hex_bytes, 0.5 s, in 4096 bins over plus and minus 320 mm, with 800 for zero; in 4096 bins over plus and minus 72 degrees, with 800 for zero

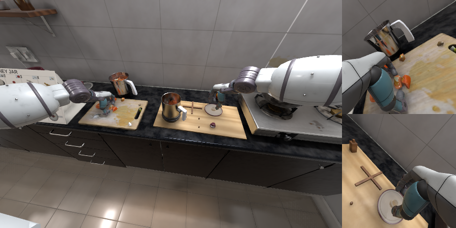R 273 470 532, 0 100 0, -18 0 98, 46, tips 21 25 153, 34 91 154, 9 91 155. L -400 529 545, 0 100 1, -7 1 -100, 30, tips 24 -23 134, 24 -93 136, 8 -54 93. Base. Head 10 47. Camera 546, 0 73 68, 100 0 0

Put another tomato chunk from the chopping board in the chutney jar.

8008008008008008009C0800800800800800800800800800800800800800800800D438017D87FA8068387F5800800800800800800800800
